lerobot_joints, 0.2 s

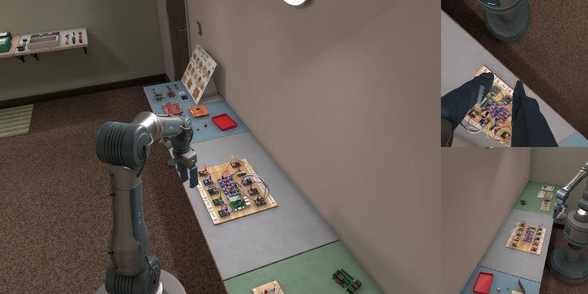R joints -33 9 112 0 59 29, 408 242 194, 1 0 -100, -6 100 0, 40. Torso joints 81. Base. Camera -148 -598 1063, 54 61 -58, 73 -68 -3
{"j1.pos": -32.9, "j2.pos": 9.2, "j3.pos": 111.7, "j4.pos": -0.3, "j5.pos": 58.9, "j6.pos": 29.5, "grip.pos": 44, "t1.pos": 80.8, "forward.pos": 0.0, "left.pos": 0.0, "turn_left.pos": 0.0}

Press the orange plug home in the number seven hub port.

{"j1.pos": -33.8, "j2.pos": 6.3, "j3.pos": 114.9, "j4.pos": 0.2, "j5.pos": 58.7, "j6.pos": 28.6, "grip.pos": 44, "t1.pos": 80.8, "forward.pos": -0.1, "left.pos": -0.2, "turn_left.pos": 0.0}
